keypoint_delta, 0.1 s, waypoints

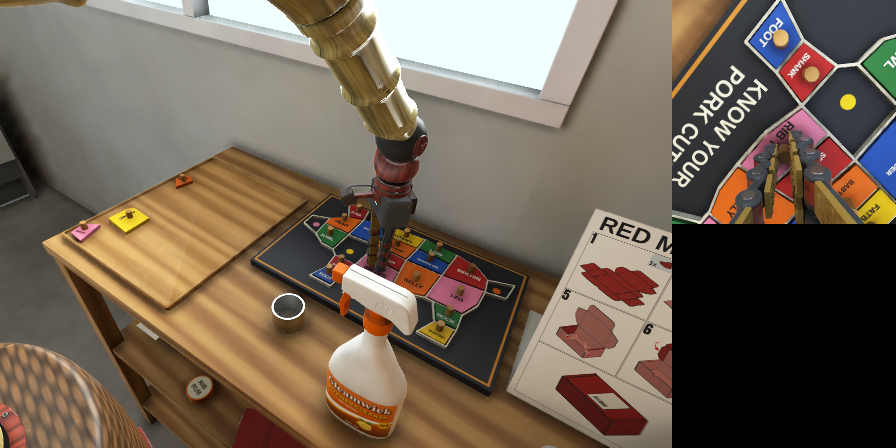R 121 545 564, 0 100 0, -19 0 98, 10. Base. Camera 1450, 4 63 78, 100 -6 0

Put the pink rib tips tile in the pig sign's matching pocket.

R500502499505499477495499525 B499500500
